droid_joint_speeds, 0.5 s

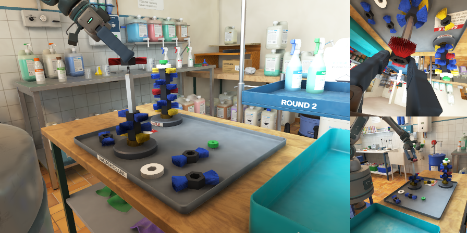R joints -28 31 108 -60 51 124, 595 113 289, 42 -54 -73, 79 61 1, 45. Torso joints 275. Camera 15 -298 303, 87 41 -28, 41 -91 -4

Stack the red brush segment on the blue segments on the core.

[0.00, 0.10, 0.02, -0.09, -0.06, 0.13, 0.61, 0.000]
